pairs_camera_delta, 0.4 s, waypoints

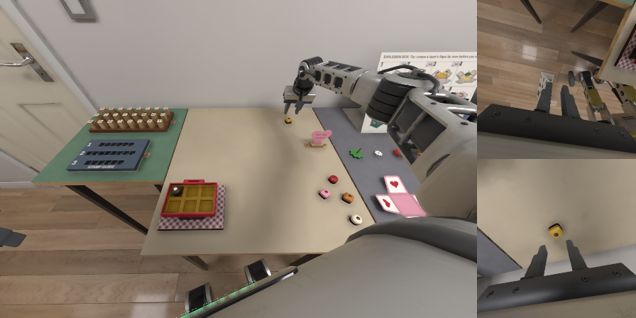R 237 -215 712, 1 38 93, -100 -3 2, 38. L -415 143 283, 0 64 77, 100 -1 1, 18. Base. Head -20 50. Camera 1264, 0 -64 -77

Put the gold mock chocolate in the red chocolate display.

R: position x=-5 y=+3 z=-3 rotation rx=+0.5 ry=-10.8 rz=-13.1 | L: position x=+0 y=+0 z=+0 rotation rx=-0.1 ry=+0.0 rz=-0.1 | base forward=+0 left=+0 turn_left=+0.0 | head pan=+0.2 tilt=+0.0
